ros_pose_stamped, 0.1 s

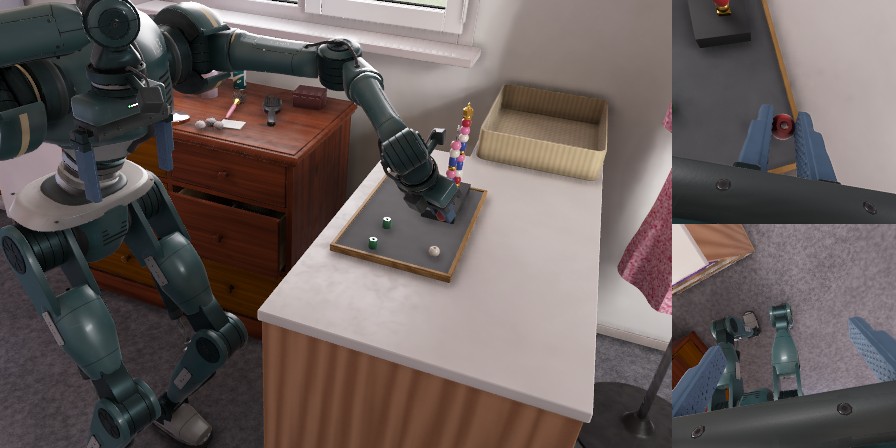R 363 -205 302, 0 0 -100, 0 -100 0, 110. L 621 285 119, 15 62 -77, 97 -23 1, 20. Base. Camera 991 -664 685, -46 72 -52, 82 56 5
right_pose: {position: {x: 0.3626, y: -0.2048, z: 0.3017}, orientation: {x: -1.000, y: 0.000, z: 0.000, w: 0.000}}
right_gripper: {position: 0.1100}
left_pose: {position: {x: 0.6212, y: 0.2853, z: 0.1192}, orientation: {x: -0.736, y: -0.586, z: -0.268, w: 0.207}}
left_gripper: {position: 0.0202}
base: {forward: 0.0000, left: 0.0000, turn_left: 0.000}

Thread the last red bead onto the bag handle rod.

right_pose: {position: {x: 0.3628, y: -0.2047, z: 0.3015}, orientation: {x: -1.000, y: 0.000, z: 0.000, w: 0.000}}
left_pose: {position: {x: 0.6066, y: 0.3249, z: 0.1543}, orientation: {x: -0.770, y: -0.540, z: -0.280, w: 0.193}}
left_gripper: {position: 0.0002}
base: {forward: 0.0000, left: 0.0001, turn_left: 0.000}
